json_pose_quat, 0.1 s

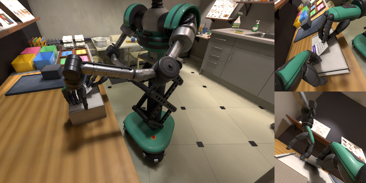R 511 65 950, 86 2 -51, 51 -2 86, 0, tips 16 40 124, 22 50 126, 4 51 125, -12 45 120, -28 49 110. L 577 152 920, -1 13 -99, -13 98 13, 57, tips 15 -10 124, 21 -82 126, 4 -82 125, -12 -84 121, -27 -86 109. Base. Camera 630 656 1291, -47 -68 -57, -82 57 0
{"right": {"position": [0.511, 0.065, 0.950], "rotation": [0.339, 0.619, 0.611, 0.359], "gripper": 0.000, "thumb": [0.016, 0.040, 0.124], "index": [0.022, 0.050, 0.126], "middle": [0.004, 0.051, 0.125], "ring": [-0.012, 0.045, 0.120], "little": [-0.028, 0.049, 0.110]}, "left": {"position": [0.577, 0.152, 0.920], "rotation": [0.003, 0.066, -0.996, -0.065], "gripper": 0.057, "thumb": [0.015, -0.010, 0.124], "index": [0.021, -0.082, 0.126], "middle": [0.004, -0.082, 0.125], "ring": [-0.012, -0.084, 0.121], "little": [-0.027, -0.086, 0.109]}, "base": [0.000, 0.000, 0.000]}

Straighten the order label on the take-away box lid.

{"right": {"position": [0.515, 0.065, 0.957], "rotation": [0.338, 0.619, 0.611, 0.359], "thumb": [0.018, 0.058, 0.118], "index": [0.020, 0.041, 0.122], "middle": [0.004, 0.047, 0.123]}, "left": {"position": [0.577, 0.152, 0.916], "rotation": [0.004, 0.067, -0.995, -0.070], "gripper": 0.058, "index": [0.020, -0.083, 0.126], "middle": [0.004, -0.084, 0.126], "little": [-0.028, -0.086, 0.110]}}
